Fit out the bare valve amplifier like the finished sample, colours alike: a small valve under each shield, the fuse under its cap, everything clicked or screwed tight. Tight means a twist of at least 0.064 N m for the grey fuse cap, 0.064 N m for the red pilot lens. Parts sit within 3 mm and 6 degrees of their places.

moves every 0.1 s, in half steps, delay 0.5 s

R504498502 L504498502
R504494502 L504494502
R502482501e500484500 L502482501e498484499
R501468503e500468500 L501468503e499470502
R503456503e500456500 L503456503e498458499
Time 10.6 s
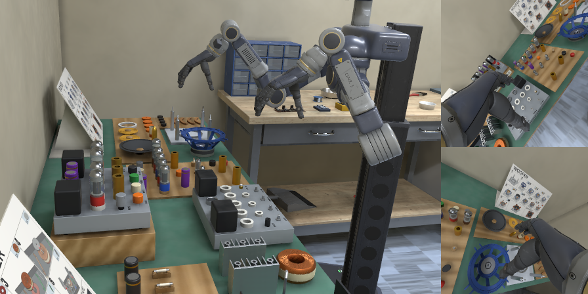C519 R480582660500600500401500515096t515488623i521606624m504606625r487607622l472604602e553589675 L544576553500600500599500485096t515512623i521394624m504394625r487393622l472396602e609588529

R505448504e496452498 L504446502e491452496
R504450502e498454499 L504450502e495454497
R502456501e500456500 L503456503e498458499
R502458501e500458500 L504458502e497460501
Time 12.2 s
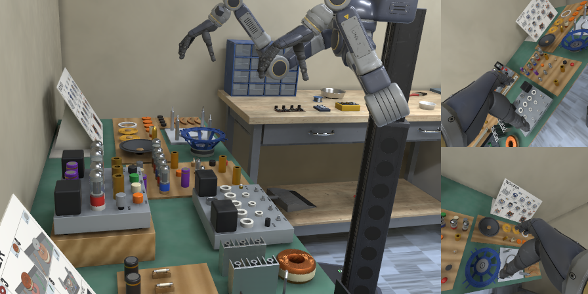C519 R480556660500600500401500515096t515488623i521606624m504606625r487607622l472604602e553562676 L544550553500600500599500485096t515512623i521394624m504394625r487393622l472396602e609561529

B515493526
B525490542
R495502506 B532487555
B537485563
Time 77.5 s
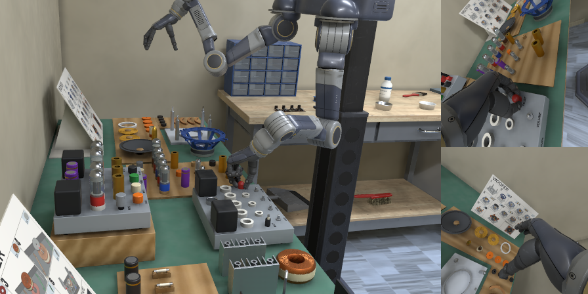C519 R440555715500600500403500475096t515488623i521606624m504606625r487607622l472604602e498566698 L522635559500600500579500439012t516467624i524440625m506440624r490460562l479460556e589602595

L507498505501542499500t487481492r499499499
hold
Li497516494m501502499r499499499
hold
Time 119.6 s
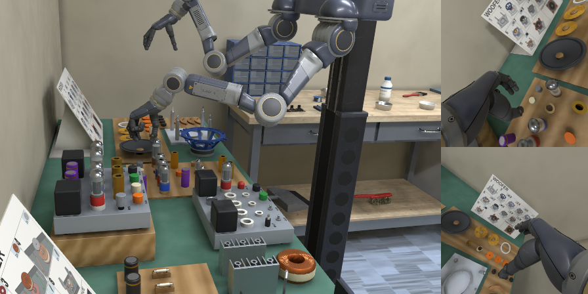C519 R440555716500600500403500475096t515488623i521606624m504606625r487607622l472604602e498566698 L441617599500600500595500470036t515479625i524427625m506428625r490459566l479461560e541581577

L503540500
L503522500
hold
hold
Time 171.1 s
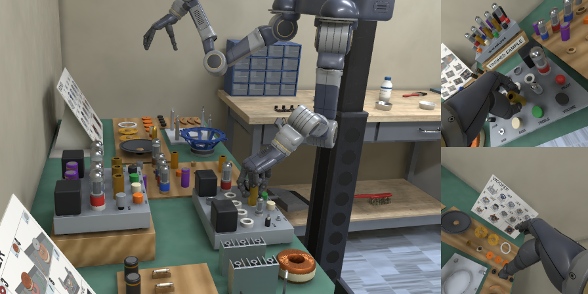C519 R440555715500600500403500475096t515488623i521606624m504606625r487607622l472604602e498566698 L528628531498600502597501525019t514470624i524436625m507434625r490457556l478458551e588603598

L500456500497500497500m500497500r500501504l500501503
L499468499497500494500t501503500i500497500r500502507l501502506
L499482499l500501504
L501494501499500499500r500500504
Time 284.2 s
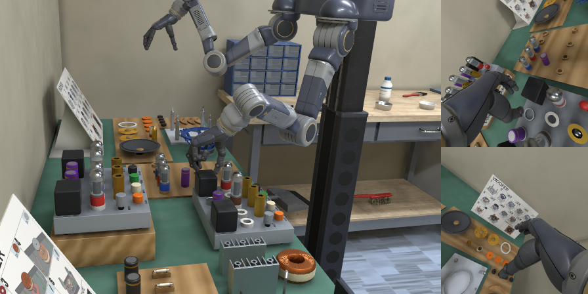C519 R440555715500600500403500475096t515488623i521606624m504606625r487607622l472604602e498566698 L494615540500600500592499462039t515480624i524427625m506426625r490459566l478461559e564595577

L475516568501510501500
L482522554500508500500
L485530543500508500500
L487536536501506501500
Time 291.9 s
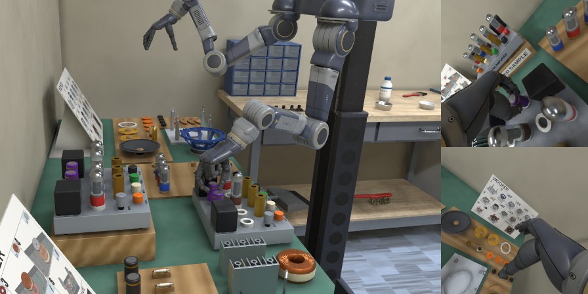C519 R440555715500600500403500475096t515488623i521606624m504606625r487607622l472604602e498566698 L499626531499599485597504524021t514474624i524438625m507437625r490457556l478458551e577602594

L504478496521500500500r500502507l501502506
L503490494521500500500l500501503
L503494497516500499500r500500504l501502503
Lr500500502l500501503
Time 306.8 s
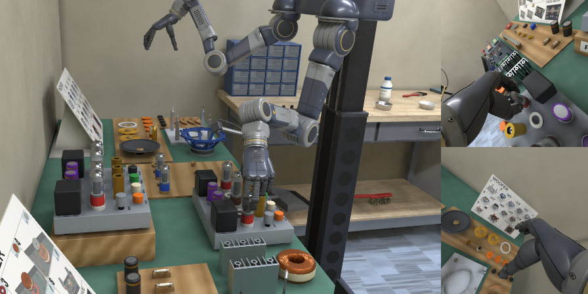C519 R440556716500600500403500475096t515488623i521606624m504606625r487607622l472604602e498566698 L523623503499600498493502600022t517472624i525436625m507434624r489457556l478458551e568599588

hold
L504502502t501475491i497512496m499512496
L504498502501502499500t500491498i499504499m500504499
Lt500501500i500499500m500499500
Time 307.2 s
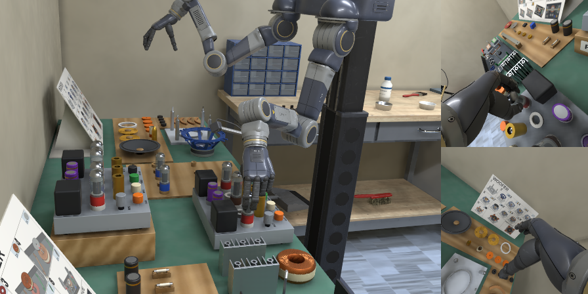C519 R440556715500600500403500475096t515488623i521606624m504606625r487607622l472604602e498566698 L523623503500600499493501600022t516472624i525436625m507434624r489457556l478458551e567599588

L504494502500498500500t500502500i500498500m500498500
L504474502t500503500i500497500m500497500
L503448503t500504500i500497500m500497500
L500422503t499507500i500493500m500494500r500502504l501502502
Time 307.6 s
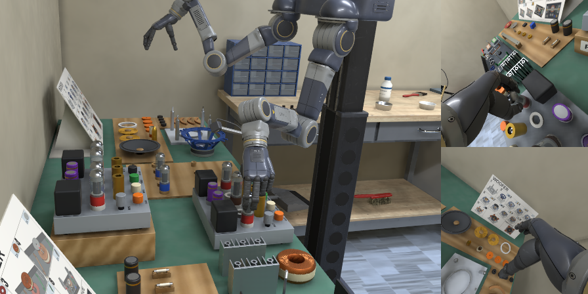C519 R440555715500600500403500475096t515488623i521606624m504606625r487607622l472604602e497566698 L523623503500600500493500600022t517472624i524436625m506434625r489457556l478458551e567599588

L494408508500502500500t499504500i499496500m500497500r500501504l501503503
L476422533500512500500t499504500i499495500m500496500r500501507l500502505
L457448560500520500500r500501505
L447476578500526500500r500501505
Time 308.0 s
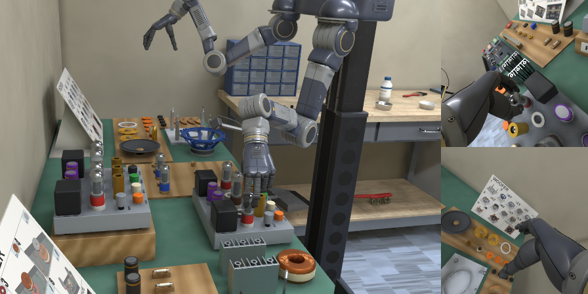C519 R440555715500600500403500475096t515488623i521606624m504606625r487607622l472604602e497566698 L523619503500600500492500600029t517476625i525432625m506431625r489457556l478458551e566598587

L442496585500528500500l501500502
L439506588503528500500t499500500r500500502
L438506586503528500500l501500502
L439506585500528500500r500500501l500500502
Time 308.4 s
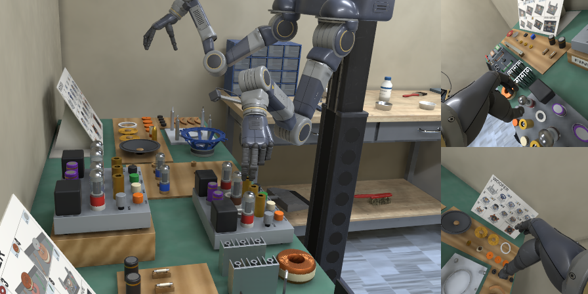C519 R440555715500600500403500475096t515488623i521606624m504606625r487607622l472604602e498566698 L519602508500600500498500600040t516481625i524426625m506426625r490459561l478461555e561596584

L439504585500528500500
L439504585501528501500e497498508
L439504585501528501500
L439504585500530500500
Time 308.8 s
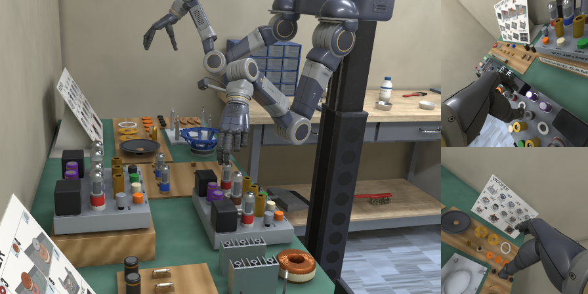C519 R440555715500600500403500475096t515488623i521606624m504606625r487607622l472604602e498566698 L506601527500600500519500598042t515482625i524425625m506425625r490460565l479461558e561597589

L438504586500530500500
L438504586501528501500
L439504585501528501500
L441504584500528500500
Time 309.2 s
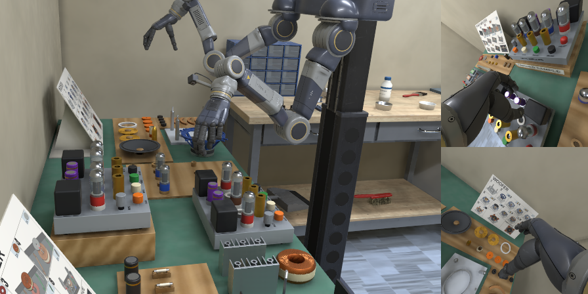C519 R440555715500600500403500475096t515488623i521606624m504606625r487607622l472604602e498566698 L492602546500600500540500592042t515482625i524425625m506425625r490460566l478461559e561597592

L441506584501528501500
L445512577501526501500
L453516567501522501500
L461522555501518501500
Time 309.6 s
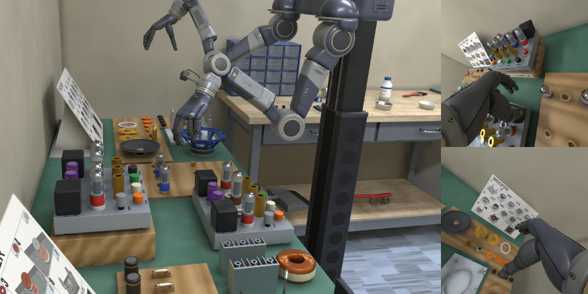C519 R440555715500600500403500475096t515488623i521606624m504606625r487607622l472604602e498566698 L477603565500600500559500581042t515482625i524425625m506425625r490460566l478461559e558596595

L470530544500516500500
L477538534500512500500
L482544527501510501500
L491546517
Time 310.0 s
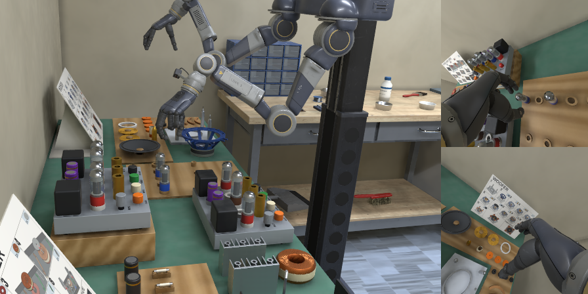C519 R440555716500600500403500475096t515488623i521606624m504606625r487607622l472604602e498566698 L464606583501600500574500567042t515482625i524425625m506425625r490460566l478461559e553594597

L498540507500502503500
L501522501499502501500
hold
L501498499
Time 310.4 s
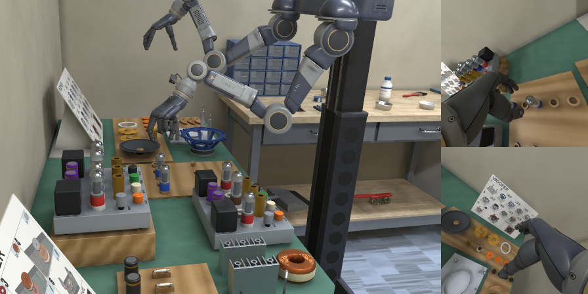C519 R440555716500600500403500475096t515488623i521606624m504606625r487607622l472604602e498566698 L457613592501600500581499558042t515482625i524425625m506425625r490460566l478461559e551593599

hold
hold
hold
hold
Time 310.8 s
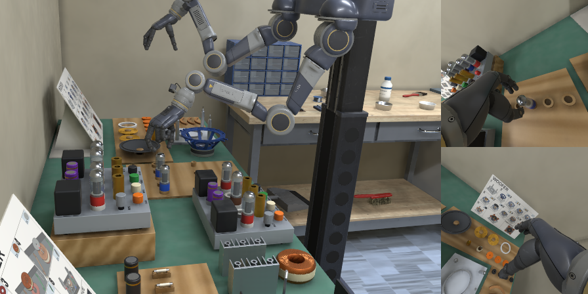C519 R440555716500600500403500475096t515488623i521606624m504606625r487607622l472604602e498566698 L456620594500600500583500556042t515482625i524425625m506425625r490460566l478461559e553594600

L503498497
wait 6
L501510499
L503520497
L503526497
L501528499
L503532500
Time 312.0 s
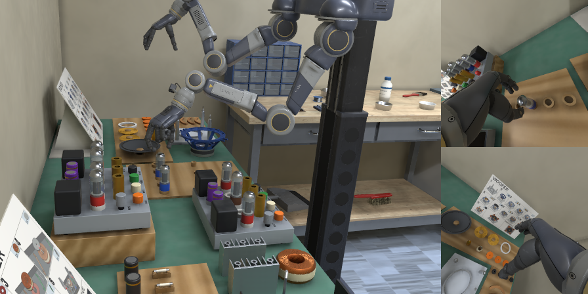C519 R440555716500600500403500475096t515488623i521606624m504606625r487607622l472604602e498566698 L456620594500600500583500556042t515482625i524425625m506425625r490460566l478461559e553594600

L503532500t500495500i500504500m500504500
L503530500t500494500i500505500
L503522500i500505500m500504500
L503512500t500495500i500505500m500504500
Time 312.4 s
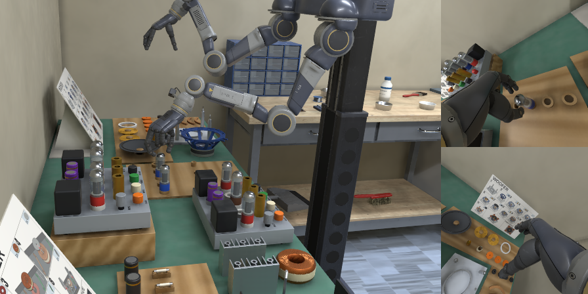C519 R440555716500600500403500475096t515488623i521606624m504606625r487607622l472604602e498566698 L456625593500600500583500556042t515482625i524425625m506425625r490460566l478461559e554594599

Lt500496500i500505500m500504500
Lt500495500i500505500m500504500
Lt500499500i500501500m500504500
Lt500498500i500501500m499500500
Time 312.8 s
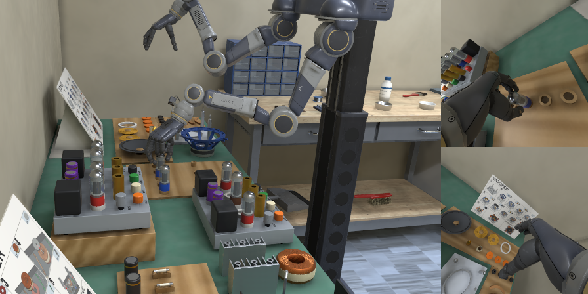C519 R440555716500600500403500475096t515488623i521606624m504606625r487607622l472604602e498566698 L456632594500600500583500556034t515477625i524429625m506428625r490460566l478461559e555595600

Lt501486496i499507498m500505498r500500499l501500499
L503496497t502475491i498512496m500510496r500500497l501500497
L503482497t502475491i498513496
L503464497t502477492i498513496m499511496r500500497l501500497
L510440491500502500500i498514496m499512496r500500497l501499497
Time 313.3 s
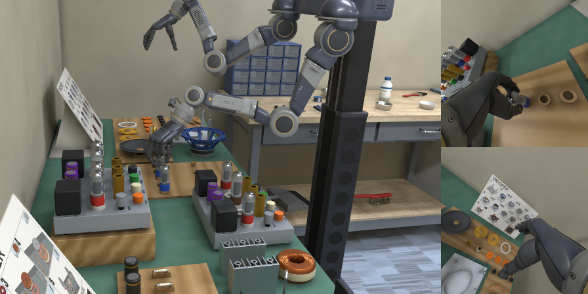C519 R440555716500600500403500475096t515488623i521606624m504606625r487607622l472604602e498566698 L456633594500600500583500556027t515474625i524433626m506433625r490460566l478461559e556595600

L519424480500506500500
L533420462500512500500t503476492r500500497l500500498
L547426444501518499500t503472490i497516495m500513495r500499497l500500498
L557440432501522499500t504469488i497517495m500515494l500500498
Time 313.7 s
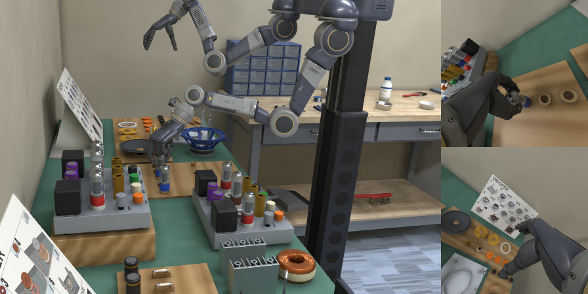C519 R440556716500600500403500475096t515488623i521606624m504606625r487607622l472604602e498566698 L456631593500600500583500556023t515471624i524433625m506433625r490460564l479461557e556595600

L563452424500524500500t504468487i497518494m500515493r500499497l500499498
L566462421500526500500r500499498
L566468421500526500500l500499499
L566468421500526500500
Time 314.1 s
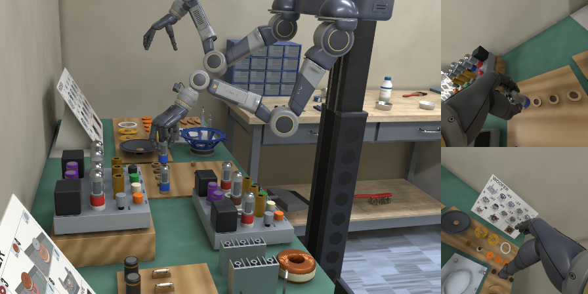C519 R440556716500600500403500475096t515488623i521606624m504606625r487607622l472604602e498566698 L460617589500600499585500552023t515471624i524434625m505433625r490460561l479460554e556595598

L568468420500526500500m500515494r500499499l500499499
L566468418500526500500
L565468420499526499500
L566468421500526497500t503471489i498517495m500513495r499499499
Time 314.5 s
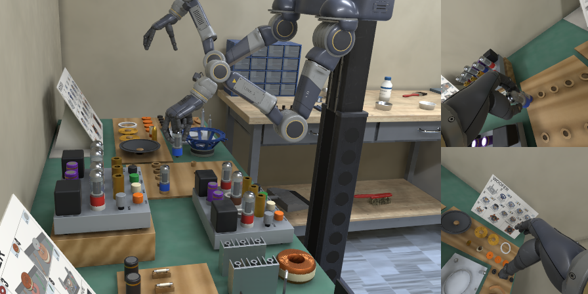C519 R440555715500600500403500475096t515488623i521606624m504606625r487607622l472604602e498566698 L473605573500600500593500536022t515471624i524434625m506434625r490459557l478460552e561597594

L568468420501526499500t502477492i498513496m500510496
L568468420500526500500
L566472421500524500500
L565482422500524500500
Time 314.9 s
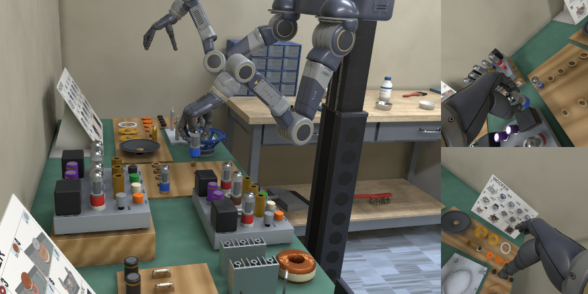C519 R440555715500600500403500475096t515488623i521606624m504606625r487607622l472604602e498566698 L487598555499600500599501517022t515471624i524434625m506434625r490458556l478458551e563597588

L561492428500524500500
L552508442499520499500t502476491i498514495m500512495
L540526455499514499500t503473490i498516495m500513495
L528540469499510499500t502477493i498513496m500511496
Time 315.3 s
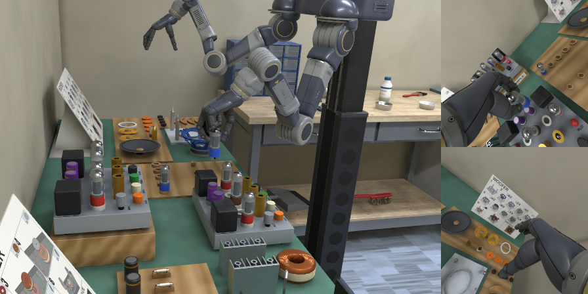C519 R440555715500600500403500475096t515488623i521606624m504606625r487607622l472604602e498566698 L502592537500600500600500497023t515472624i524434626m506434625r490457556l478458550e561593577

L521550478500508500500
L515556487
L509560492500502500500t502477492
L503560497
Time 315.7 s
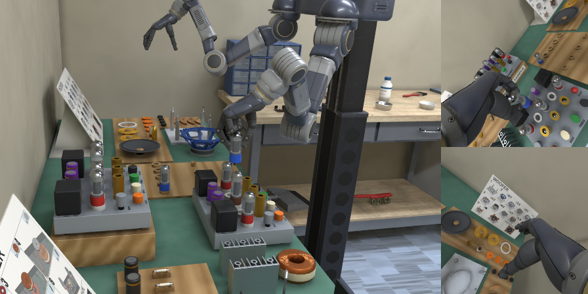C519 R440555715500600500403500475096t515488623i521606624m504606625r487607622l472604602e498566698 L515590521500600500598500480023t515471624i524434626m506434625r489457556l478458550e562588565

L503558500
L503552503
L501542501
L501522501
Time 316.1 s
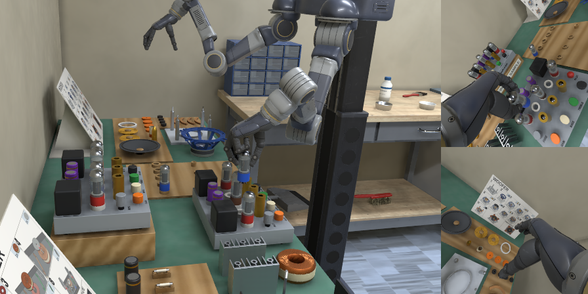C519 R440555715500600500403500475096t515488623i521606624m504606625r487607622l472604602e498566698 L520601516500600501597500474023t515472624i524434625m506434625r489457556l478458550e566589565

hold
hold
L501498501
hold
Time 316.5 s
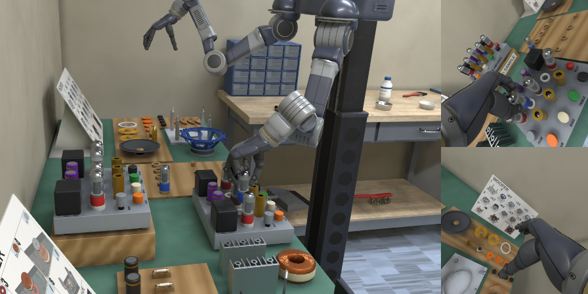C519 R440555715500600500403500475096t515488623i521606624m504606625r487607622l472604602e498566698 L520614515500600501596500473023t515472624i524434625m506434625r489457556l478458550e568593569

hold
L501498504
hold
hold
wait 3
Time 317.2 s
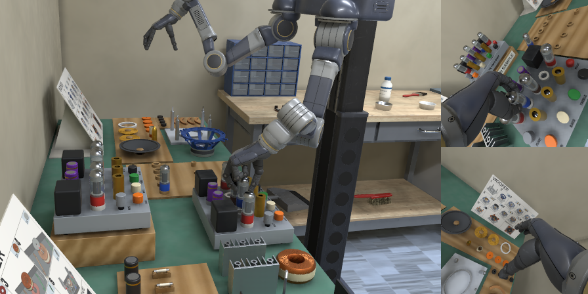C519 R440555715500600500403500475096t515488623i521606624m504606625r487607622l472604602e498566698 L520617515500600500596500473023t515472624i524434625m506434625r489457556l478458550e569593570

hold
L503502500498502504500
L503506500
L504512502500500503500
L503518503
L503522503t503477493i497513496
L503524503
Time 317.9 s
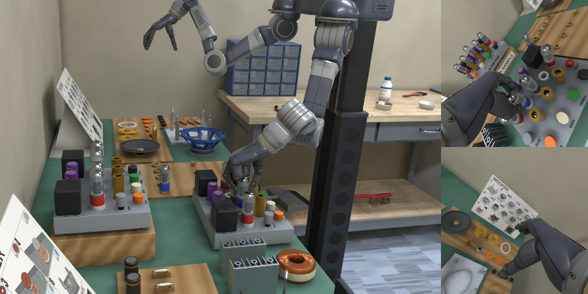C519 R440555715500600500403500475096t515488623i521606624m504606625r487607622l472604602e498566698 L520617515500600500596500473023t515472624i524434625m506434625r489457556l478458550e569593571

L503530503t504474491i497515495m499512495
L504536502t504470489i498517495m499514495
L504534502t504467486i498517494m500514494
hold
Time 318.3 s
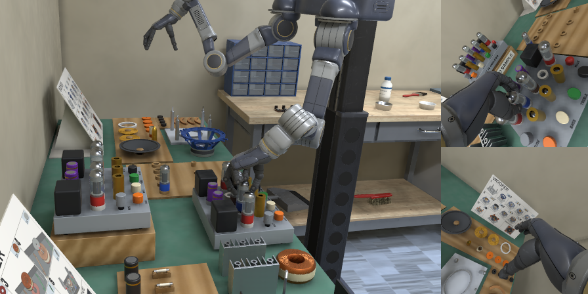C519 R440555715500600500403500475096t515488623i521606624m504606625r487607622l472604602e498566698 L520621515498600500596502473023t515472624i524434625m506434625r489457556l478458550e570594572

L506514503m500514495
L504502502
L503502503
L503502503
